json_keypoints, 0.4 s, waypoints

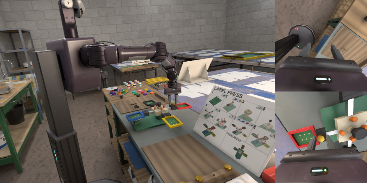R 599 -243 106, 0 0 -100, -82 57 0, 33. L 356 288 212, 0 0 -100, 100 5 0, 70. Base. Camera -350 -961 575, 63 72 -29, 73 -67 -9
{"right": {"points": [598.4, -243.3, 226.2, 620.6, -258.4, 106.2, 576.6, -228.0, 106.2]}, "left": {"points": [355.9, 288.2, 332.1, 400.8, 290.6, 212.1, 311.1, 285.9, 212.1]}, "base": [0.0, 0.0, 0.000]}

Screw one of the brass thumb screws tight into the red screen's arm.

{"right": {"points": [599.1, -242.5, 225.3, 624.0, -234.0, 105.3, 573.3, -250.9, 105.4]}, "left": {"points": [356.0, 288.4, 331.8, 401.1, 290.8, 211.8, 310.9, 286.1, 211.7]}, "base": [0.0, -0.1, 0.000]}
